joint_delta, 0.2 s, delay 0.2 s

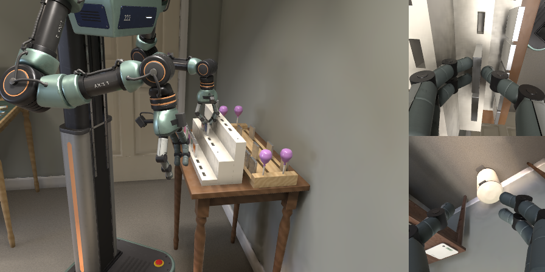R joints -8 32 120 30 -96 -75, 411 -338 265, 21 0 -98, 0 100 0, 56, tips 0 -37 145, 12 36 146, -12 36 146. L joints -27 18 121 14 -89 41, 284 304 163, 5 4 -100, -85 -53 -7, 11, tips 0 14 145, 12 -14 147, -12 -14 147. Torso joints 928. Base. Camera 692 -994 630, -28 89 -37, 94 33 6

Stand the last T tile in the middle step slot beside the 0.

R501499499499499499501t500500500i500500500m500500500 L518544542547444442509t500504500i500496500m500496500 B500500500
